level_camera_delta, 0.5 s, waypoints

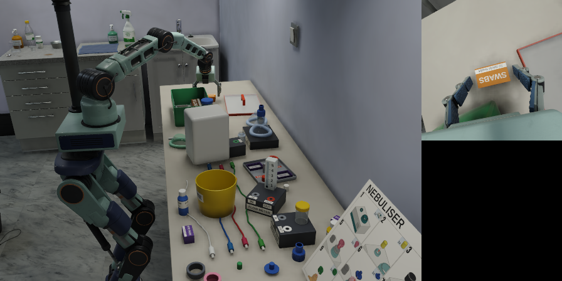R -35 751 2160, 3 88 47, 100 0 -7, 109. Base. Camera 793, -1 43 90, 100 2 0

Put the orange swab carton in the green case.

R500502501500500500473
